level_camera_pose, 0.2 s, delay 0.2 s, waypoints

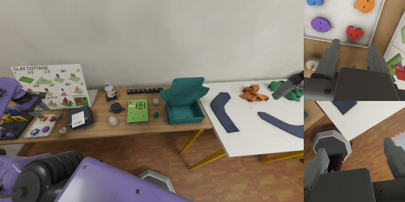R 517 273 246, 0 100 0, 95 0 -32, 94. L -662 517 350, 0 100 0, -9 0 100, 48. Base. Head 18 49. Camera 1404, 0 76 65, 100 0 0
R629568312500600500595500468094 L335629338500600500491500600048 B500500500 E500500

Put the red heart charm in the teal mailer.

R629568311 L335644338499600500492500600048 B500500499
